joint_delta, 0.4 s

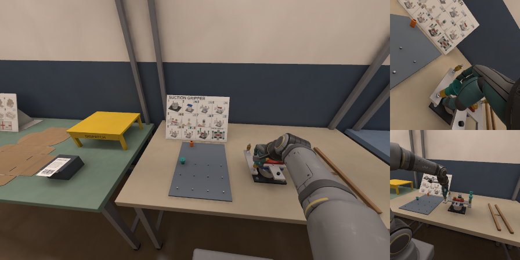R joints 16 -17 2 119 15 40 -24, 433 -56 140, 5 -2 -100, 100 2 5, 25, tips 12 14 104, 13 66 105, 5 36 58. Torso joints 400. Base. Camera 27 168 563, 82 9 -57, 11 -99 0

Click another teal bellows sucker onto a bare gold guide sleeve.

R503498504468491533514501t500499500i500500500m500500505 B500500500
